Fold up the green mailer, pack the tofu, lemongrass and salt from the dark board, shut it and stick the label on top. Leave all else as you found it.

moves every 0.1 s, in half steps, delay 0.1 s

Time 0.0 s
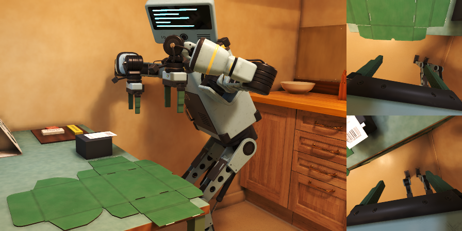C511 R456569614500600500464500593110e434523687 L502551528500600501463499593110e574522524

hold
B500501500
B501503501
B501506502
B502510502
B503513503
B504515504
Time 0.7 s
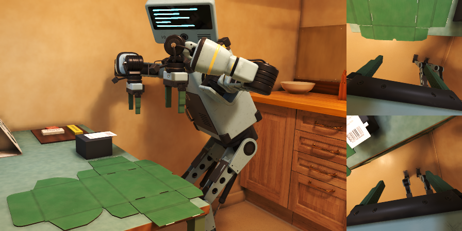C511 R457569611500600500464500593110e434523684 L503551525500600500462499593110e575522522

B504518505
B504521505
B505524506
B506526507
B506528508
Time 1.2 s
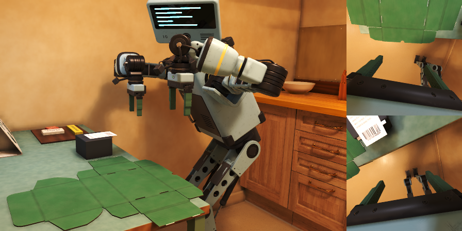C511 R460569599500600500462500593110e436523671 L508551514500600500461499592110e580522512

B506530508
B507532508
B507534508
B508536509
B508536510
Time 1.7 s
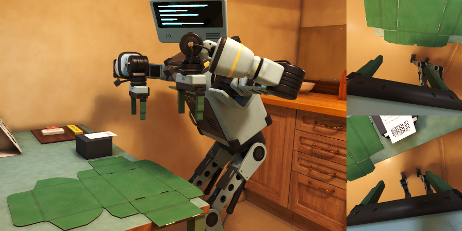C511 R465569579500600500459500591110e439523650 L516551495500600500458499591110e588522495

B508537510
B508538510
B508539510
B508539510
B508538510
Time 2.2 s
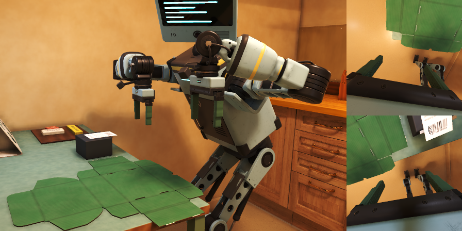C511 R472569555500600500456500590110e443523625 L526551473499600500454499589110e598522476

B509539510
B508538510
B508538510
B508536509
B508534509
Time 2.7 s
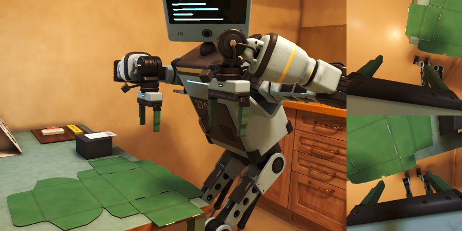C511 R481569530500600500452499588110e449523599 L538551451499600501451499587110e610522457

B507533509
B506532508
B506530507
B506528507
B506525507
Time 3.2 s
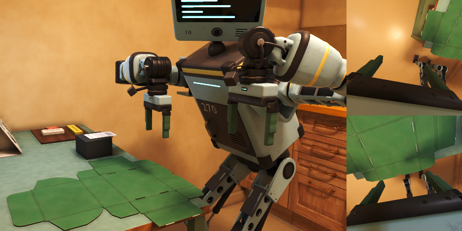C511 R488569510499600500450499586110e455523578 L548551432499600500448499586110e620522440

B505523506
B504520505
B504517505
B503514504
B503511503
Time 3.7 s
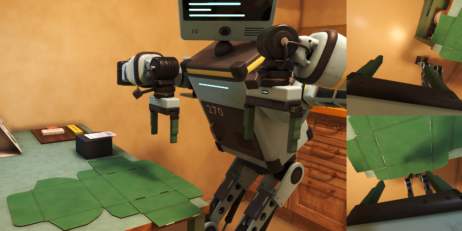C511 R494569496499600500448499585110e459523564 L555551420499600501446499584110e627522430

B502509502
B501506501
hold
hold
hold
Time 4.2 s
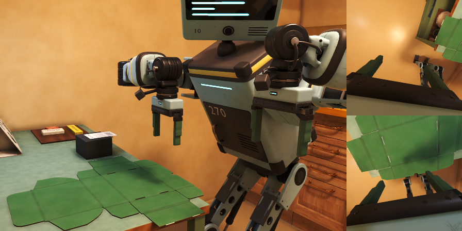C511 R496569492499600500447499585110e460523559 L558551416499600501446499584110e629522426

R480504508499500503492 L481508506499500503493
R458510518496500506477 L460520512496500506480
R434518529493500509500 L435530521495500509500
R417522539492500512481 L416536526494502511480
R409522542493500514500 L410540529492502512500
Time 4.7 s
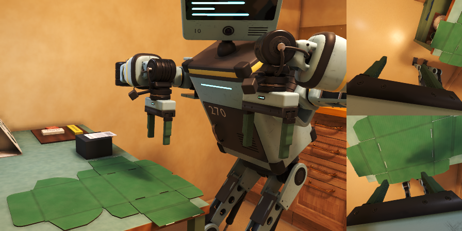C511 R487571496495600497447500585087e456524566 L549555418496600498446499584090e625521425

R407522543491500515483e466506575 L410542529492500512486
R409522542491500515500e472504572 L410540529493500514500
R407522543493500514483e476506573 L410540529493502514486
R409522542492500512500e480510573 L409540527493502514500
R409522542490502513483e484512576 L409542527493500514486
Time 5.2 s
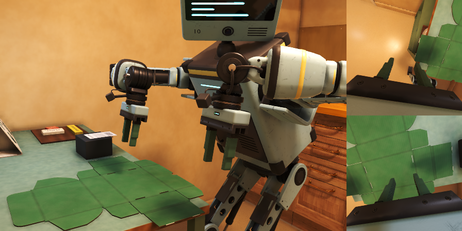C511 R462578507482598490447500585041e447526586 L525566426485598490446500584049e608516421

R411522541491502515500e488512570 L410540529493500514500e424504495
R411522541491500515484e492514568 L410540529493502514486
R409522542493500514500e495514567 L410540529495502513500
R411524541493500514490e499514559 L411538526493500514488
R425538533492500512500e501522549 L409540527493500514500
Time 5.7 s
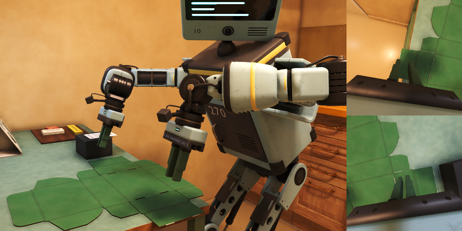C511 R437584519470594481447500585009e444530605 L500577433474595484447500585021e587517420

R443552524495500509500e501524530 L413542525492500512492
R465550510 L426550520494502511500
R487546501 L443562513495502509500
R498528496 L467560505
R501510497498502501500 L487550499
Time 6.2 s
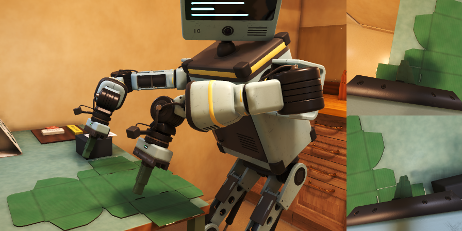C511 R424596524465591478447500585000e444536612 L478590438465591478448500585000e567523424

L497528497
R500498500500500500500
hold
hold
L500500500
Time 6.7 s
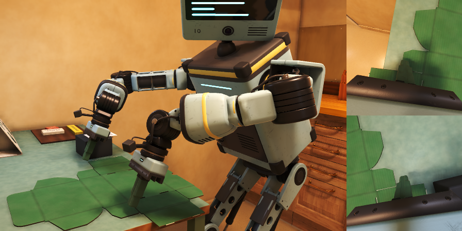C511 R424597524464591478448500585000e444536612 L476597438464591478448500585000e565526424

hold
R503502497 L502502499
R506506493 L507506495500498500500
R507512491500498500500 L511510491
R508516488 L512514488
R507518491 L511518491e507500497
R505518496 L505520496
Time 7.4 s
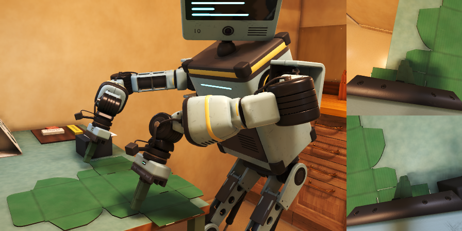C511 R425600522464591477447500585000e444538610 L478599437464591477447500585000e567527424

R502516499 L500516500
R500512500 L500512500
R499508498 L500512500
R499504498
hold
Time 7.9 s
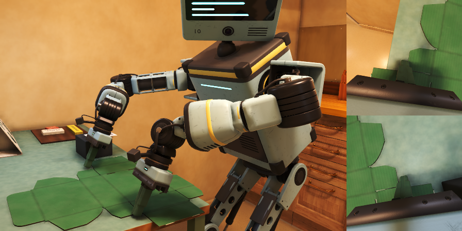C511 R426603521464591477447500585000e444540609 L479602436464591477447500585000e567528424

hold
hold
R500504500
R500506500
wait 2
R503504503 L503506501
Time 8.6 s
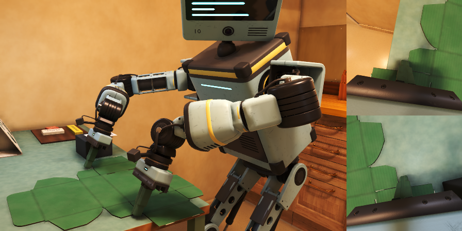C511 R426604521464591477447500585000e444540609 L479602436464591477447500585000e567528424

R511504506 L508504503
R528502510 L518502508
R545502514 L529502512
R558502515e500498506 L541502511
R564502513e501498502 L550500510
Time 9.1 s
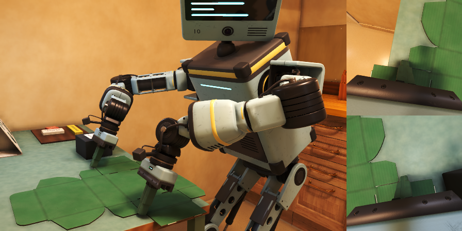C511 R432604524464590477447500585000e444541611 L483602438464591477447500585000e569528423

R565502510e501504502 L551500509
R562502509e501506497 L550500510
R552504506e500504496 L550500510
R541504505 L549500508
R525504503 L539500505
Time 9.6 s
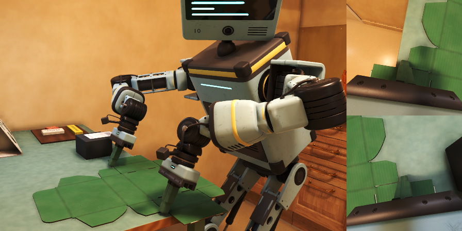C511 R447604526463590477447500585000e444541611 L497602441464591477447501585000e580528420

L528500506
L514502503
hold
L502502499
L502502499
hold
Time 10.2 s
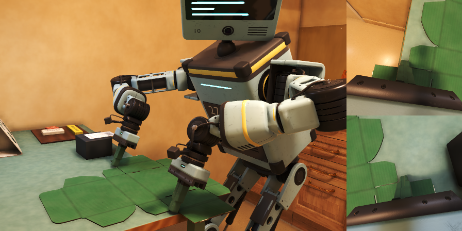C511 R449604527464590477447500585000e445541611 L503602442464591477447500585000e586528419

R499498498 L500498500
R493482494499500498500 L497482503
R480466489494498496500 L496470517
R460460482485496491500 L501472549
R443464476477494486500 L507482579e459488506
R437468472471492482500 L512490597e444492510
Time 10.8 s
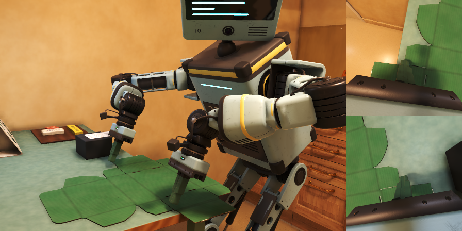C511 R445598524468591472446506584000e444539613 L503598447464591477447500585000e584527419

R437470472469492483500 L514494602e433498515
R435472473469492483500 L517496603e424502521
R436474470469492483500 L516496602
R436478466469492483500 L516496602
R439486458469492483500e500518485 L517496603502498499500
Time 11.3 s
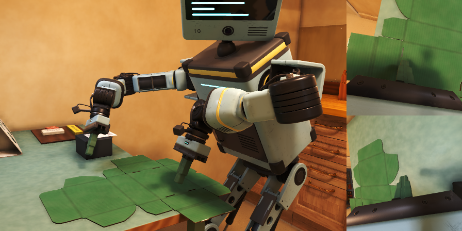C511 R427590516486583446444538573000e445540622 L506595475464590477447501585000e565526424

R442496444469492483500 L516496602
R445506434469492483500 L515500600e404514566
R446512433469492483500 L513506590e412514571
R450510432472494484500 L512516575
R461512427475494487500 L508532546
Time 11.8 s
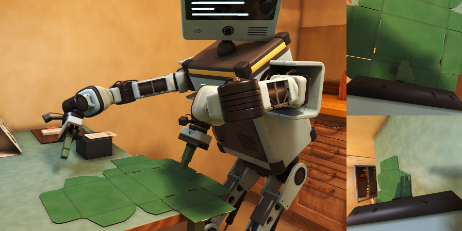C511 R411589501504565424448567554000e446549610 L510595502464591477446500584000e539530440

R481512428480494489500 L503542518
R504516438489496494500 L502540504
R517510452 L500530500
R512504476 L500520500
L500514500
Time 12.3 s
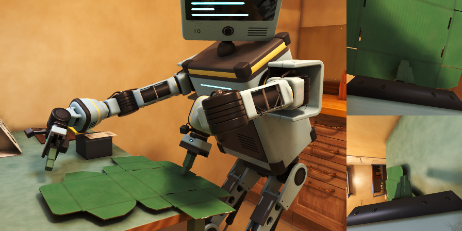C511 R407592484513552415453578541000e451556588 L511604508464591477446500584000e533538446

R500502500 L500508500
hold
hold
R503500497
R510508487
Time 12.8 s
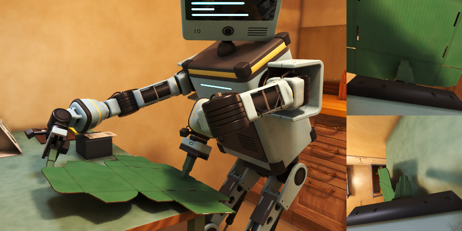C511 R408592483512552416452578541000e451556587 L511606508464591477446500584000e534539446

R519514477
R527514465
R530510457
R525500461e507492475
R520488470 L500500500
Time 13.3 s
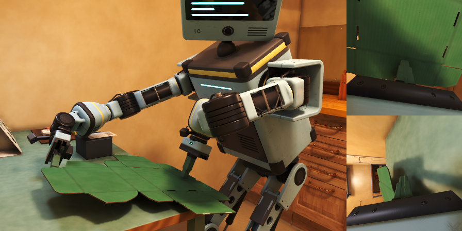C511 R413595476513552416452578541000e453558582 L511606508464591477446500584000e534539446

R510478483 L500492500
R504480494 L497482499500500500510
R500484500 L488472498498504505508e497472497
L477470497496510510517
L459474495494516516500
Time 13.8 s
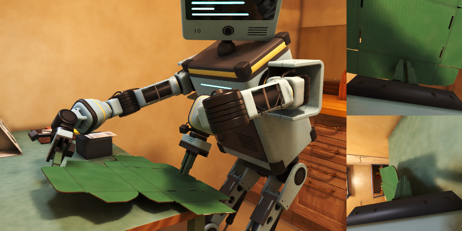C511 R416591471512552416452578541000e453555581 L510603508463590477447500585006e533536446

L443480493492520523522
L438484491490524528500
L442488491490524528514e504480494
L453494491489524526500
L464502496491522525504
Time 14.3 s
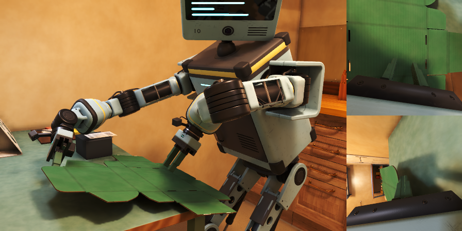C511 R416591471512552416452578541000e453555581 L495597506441578479465498594046e534530445

L477510497493516520500
L486518497496510510500
L493522499498506505500
L500524500
L503522501
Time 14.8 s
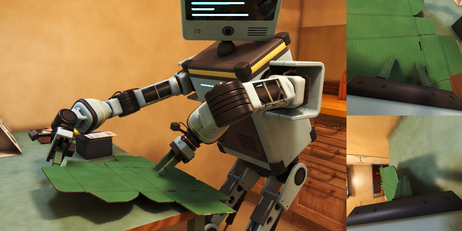C511 R416591471512552416452578541000e453555581 L489600505427567484478500598050e535533444

L503522501e498512505
L502522499e499508503
Le499506503
L504520498
hold
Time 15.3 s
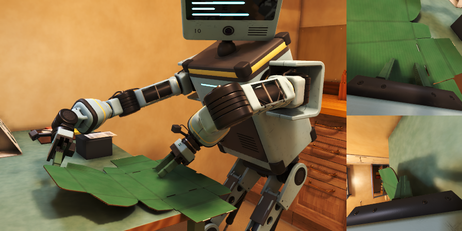C511 R416591472512552416452578541000e453555581 L489601505425565484479501598050e535534445

R499496498499500498500
R499482498 L504522498
R503462501500498496500 L504524498
R508438503501494493500
R514422507501492493500 L503524497503498492500
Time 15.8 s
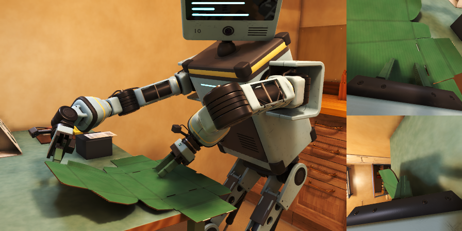C511 R417587472514552416453579541000e452553582 L489601505425564483479501598050e534534445

R528420516502490495500e480460530
R540426524501486497500e480464541
R546430528499484498500
R547434530499484498500
R551436533500484500500
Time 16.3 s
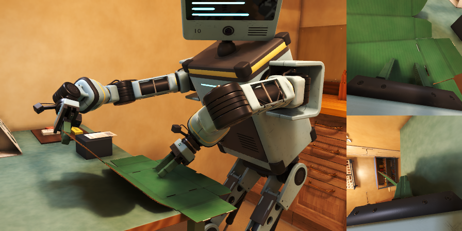C511 R425567478524552418452580536000e447545590 L489601505425565483479501598050e534534445

R551440535500482500500
R557450537502480504500e491474536
R564462540502478506500
R568470543501476508500
R569476545501474508500
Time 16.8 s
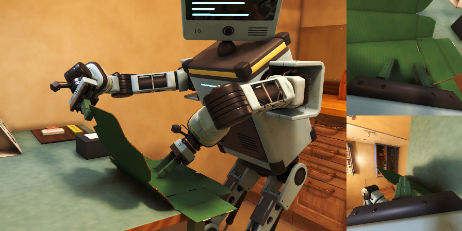C511 R440552488536553424445578528000e444538601 L489601505425565483479501598050e534534445

R561494542504472509500
R555514538506472510500
R549532534511470511500e500498506
R543548532512468514500e500498500
R537560528510468518500
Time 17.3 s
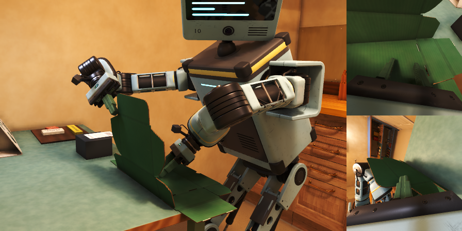C511 R457552499549561437432571516000e444538606 L489601505426565483479501598050e534534445

R530570526508472518500
R524578522504476520500
R518584516501478523500
R512588512500480522500e503522503
R506588508501486519500e503520503
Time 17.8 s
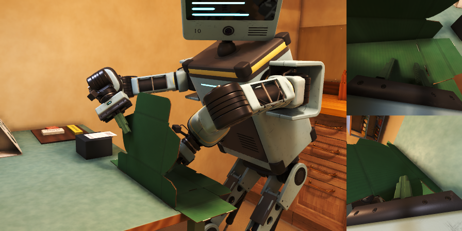C511 R465571506550573454417556500000e445543607 L489601505425565483479501598050e534534445

R506586510501492517500e506524508
R514582512500498515500e507526517
R521560515500502511500
R524540516499502507500
R515522509
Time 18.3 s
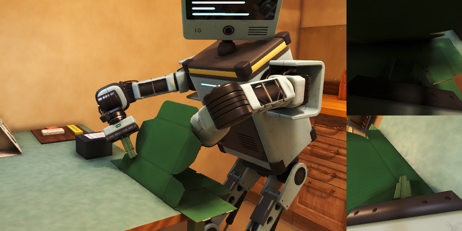C511 R469591510541580457410543494000e446549610 L489601505425565483479501598050e534534445

hold
hold
hold
R495502498502506495500
R482498494504512488500
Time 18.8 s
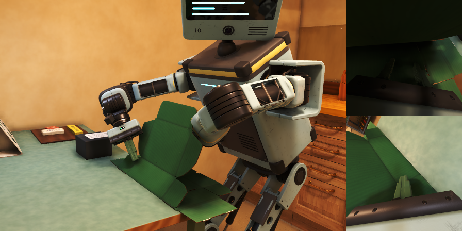C511 R471593511540580455409542494000e446550612 L489601505425565483479501598050e534534445

R471494488503518481500
R466492486501524476500
R466496486500526474500
R469500487500528474500
R471502488501528476500
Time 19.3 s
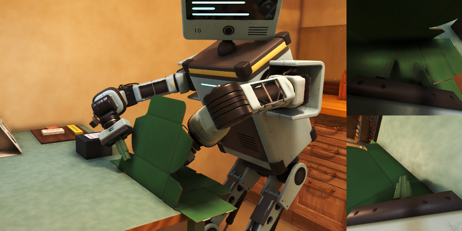C511 R463592508545572448420559512000e447552613 L489601505425565483479501598050e534534445

R473506492501526476500
R474512494503526475500
R472512496505526476500e501506508
R470510501510524476500e499496507
R464506508512522478500e500498504
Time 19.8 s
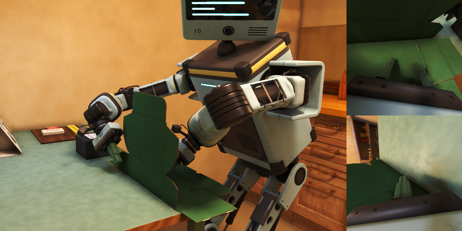C511 R456594507546564439441574533000e448555615 L489601505425564483479501598050e534534445

R462506513511522480500
R464512517511524485500
R466520516505528496500
R468528517500530504500
R478524520496530506500
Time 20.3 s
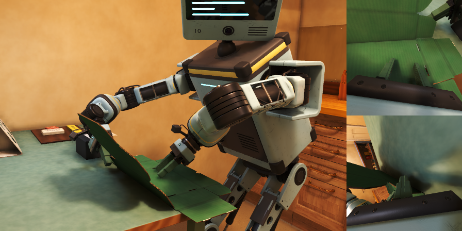C511 R447598511538564433460577551000e449555619 L489601505425565483479501598050e534534445

R491512521496524506500
R514494524498514505500
R535478527502506504500
R546474527504502505500e501468534
R549478523507502506500
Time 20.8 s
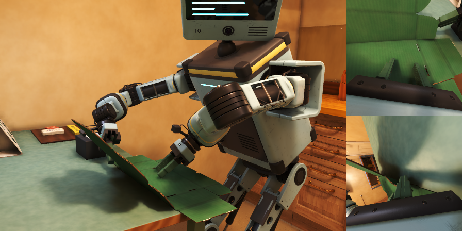C511 R450597518524565427465575555000e450553631 L489601505425565483479501598050e534534445

R551480513506506510500
R553480497504510514500
R549482477502512514500
R542486461502512516500
R531492448505512517500
